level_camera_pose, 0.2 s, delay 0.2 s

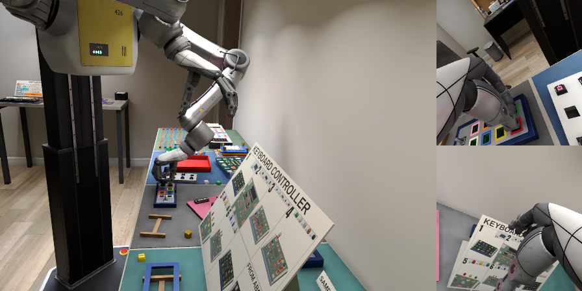R -21 125 728, 6 100 -1, 99 -6 -16, 104, tips 9 -10 133, 25 112 135, 7 113 135, -11 113 131. L -181 451 1011, -14 99 -1, 96 14 24, 0, tips 18 -43 122, 20 -57 123, 7 -48 69, -11 -46 61. Base. Camera 480, 2 28 96, 100 -6 0
R495531432506600499599494484104t500500500i500500500m500500500r500500500 L455613503486599499596514524000t500500500i500500500m500500500r500500500 B500500500

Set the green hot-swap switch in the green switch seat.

L455613502486599503596513524000t500496498i501504498
